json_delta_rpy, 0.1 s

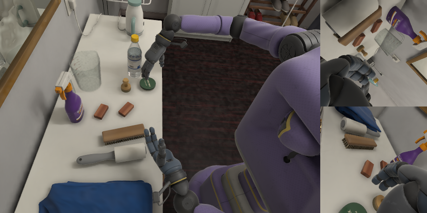R 440 -506 112, 1 -1 -100, 83 56 0, 83, tips 17 -12 104, 26 92 107, 7 92 107. L 520 -153 186, 13 -66 74, -14 73 67, 83, tips 17 11 104, 26 -92 107, 7 -92 107. Camera 633 126 735, -22 -56 -80, -97 23 11

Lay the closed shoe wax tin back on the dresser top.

{"right": {"position": {"x": -1.5, "y": 1.3, "z": 4.2}}}
